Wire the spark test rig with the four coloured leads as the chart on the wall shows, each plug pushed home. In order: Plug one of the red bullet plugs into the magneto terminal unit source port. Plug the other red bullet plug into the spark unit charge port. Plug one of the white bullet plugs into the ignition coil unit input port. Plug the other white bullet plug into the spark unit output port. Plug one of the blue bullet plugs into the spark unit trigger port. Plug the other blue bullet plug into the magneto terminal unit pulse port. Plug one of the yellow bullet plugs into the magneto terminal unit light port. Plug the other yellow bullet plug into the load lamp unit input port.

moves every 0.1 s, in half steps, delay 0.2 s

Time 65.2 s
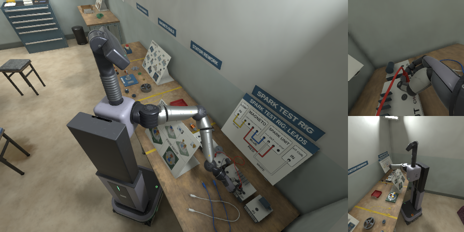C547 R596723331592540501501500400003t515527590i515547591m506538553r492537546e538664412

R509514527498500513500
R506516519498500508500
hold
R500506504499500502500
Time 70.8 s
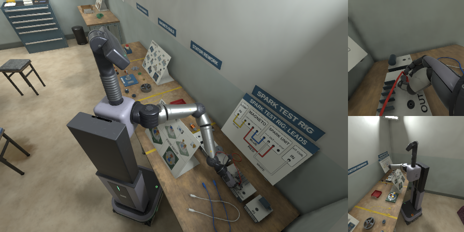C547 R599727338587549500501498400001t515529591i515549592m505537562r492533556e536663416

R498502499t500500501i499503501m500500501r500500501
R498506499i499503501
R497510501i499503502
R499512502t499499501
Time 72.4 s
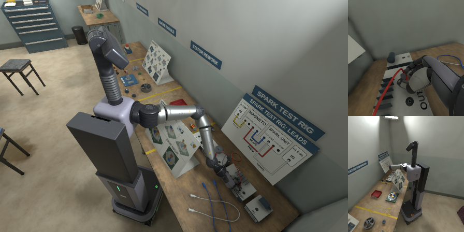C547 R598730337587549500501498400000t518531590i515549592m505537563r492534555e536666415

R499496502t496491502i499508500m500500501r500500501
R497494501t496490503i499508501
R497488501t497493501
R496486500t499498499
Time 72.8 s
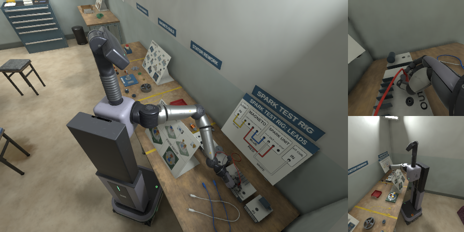C547 R598730338587549500501498400005t516527590i515553591m506537562r492534554e536666415

R491484500t500500499
R487482500
R476476499
R469468500499500502500
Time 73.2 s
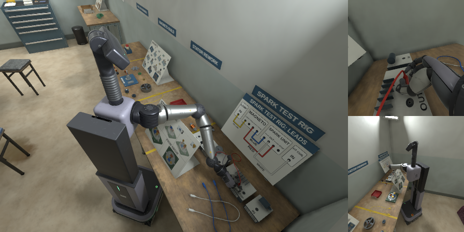C547 R598729337587549500501498400013t514521591i514557592m505537562r492534555e537664415

R469462500494506513500
R474458499489512523500
R469454490483520539500
R458452477481528549500
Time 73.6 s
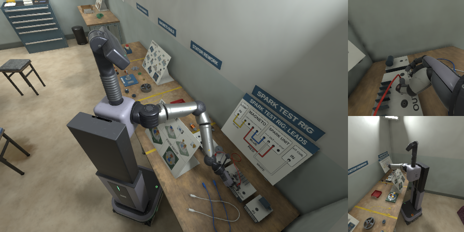C547 R594724337586551499500497400013t514522591i514557592m505537562r492534555e536659417

R442454468483532558500
R429462459485532564500
R419472452490530566500
R414482449494530568500
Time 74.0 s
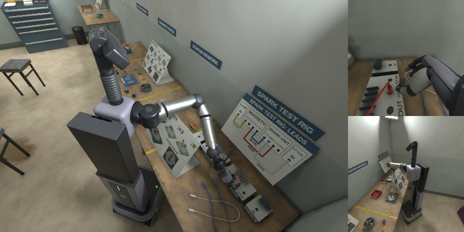C547 R587717334568571482488486402013t514522591i514557592m505537562r492534555e535650423

R408488447497528570500
R405492447501526572500
R401498448507524572500
R398504448512524571500
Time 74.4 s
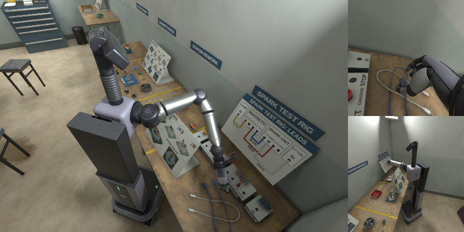C547 R571714325530590470479476405013t514522591i514557592m505537562r492534555e536640418

R397514450517522570500e521482410
R399526451522520569500e521498401
R402546455530516566500e520518394
R406566459537514560500e517538388
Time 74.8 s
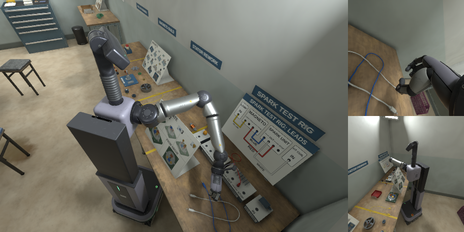C547 R552715317486596475477472407013t514522591i514557592m505537562r492534555e539635406

R420582468540512550500
R436586476540508542500
R458580486536504531500
R477568493532500522500
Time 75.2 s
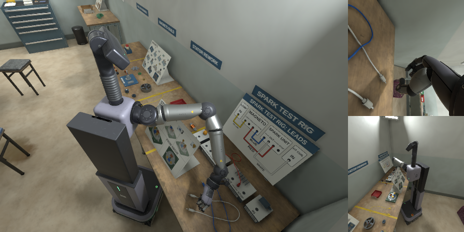C547 R535725310450587497476484404013t514522591i514557592m505537562r492534555e542640387

R489542499521500512500
R495520502
hold
hold
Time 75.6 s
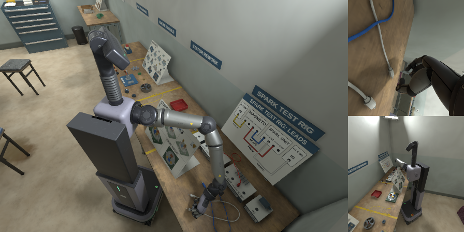C547 R529737309438577515476499403013t514522591i514557592m505537562r492534555e541648374

hold
hold
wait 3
R498520499
R499540497
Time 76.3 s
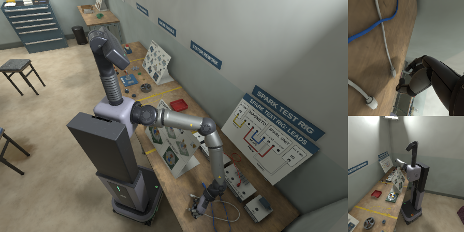C547 R529738309437576516476500403013t514522591i514557592m505537562r492534555e540649374

R496550498
R498544499
R497528501498498499500
hold
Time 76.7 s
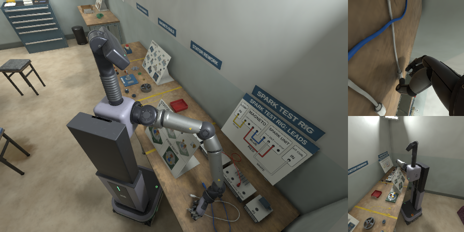C547 R529744308437576516476500403013t514522591i514557592m505537562r492534555e540652370

hold
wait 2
Rt501505500i501495500
hold
Ri501495500
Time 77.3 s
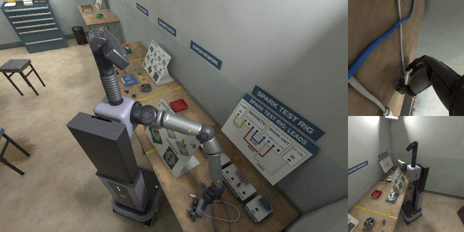C547 R529747308437577515477500403013t514522590i514557592m505537562r492534555e539654368

Ri500495500
Ri500495500
Rt500501500i500495500
Rt500502500i501495500
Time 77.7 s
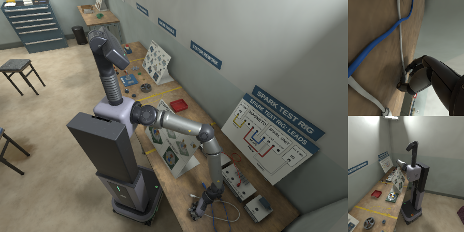C547 R529746308437577515477499403006t515526590i515552592m505537562r492534555e539654368

Rt500501499i500498499
Rt501507496i502493495m500500498r500500499
Rt502513493i503488492m500500497r500500497
Rt502514493i503486492
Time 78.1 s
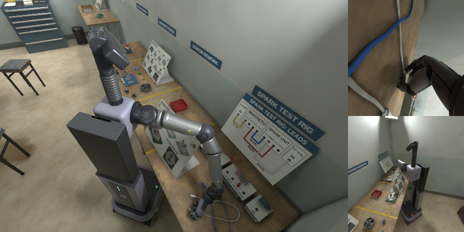C547 R529746308437577514477499403004t514527591i515549592m505537562r492534555e539654368

Rt502513494i503487493m500500497
Rt502514493i503486492r500500498
Rt502515492i503485491m500500497r500500498
Rr500500498
Rm500500497r500500498
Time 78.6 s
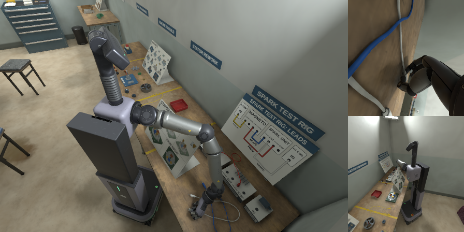C547 R529747308437577515477500403003t515528590i515549591m505537558r492534552e539654368

hold
R501482503496500500500m500500498r500501498
R501448503484498501500
R503408499470496501500t501513493i502487492m500501499r500501498
